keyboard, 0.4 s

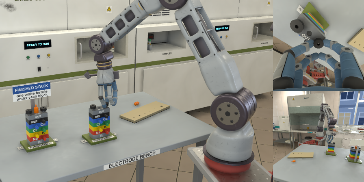R -92 543 1436, 14 99 -2, 19 -1 98, 18, tips 18 -17 146, 18 17 146, -18 6 142, -18 -6 142. Base. Camera 699, 1 32 95, 100 -3 0

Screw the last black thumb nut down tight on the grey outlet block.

> a10 s10 e51 x15 thumb 0 -1 1 index 0 -2 0
